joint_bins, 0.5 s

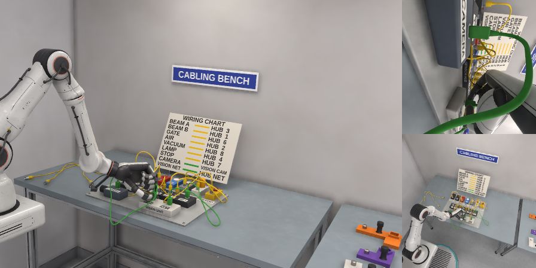R joints 6 35 127 64 -63 -66, 603 -248 51, 4 -86 -52, 100 3 4, 1, tips 20 51 154, 26 82 157, 9 64 89, -14 61 79, -31 60 72. Torso joints 573. Base. Camera -624 -1128 671, 85 48 -22, 50 -87 6

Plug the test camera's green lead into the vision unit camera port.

128 128 128 128 127 129 0 128 128 128 128 128 128 128 128 128 128 128 128 128 128 128 128 128 128 128
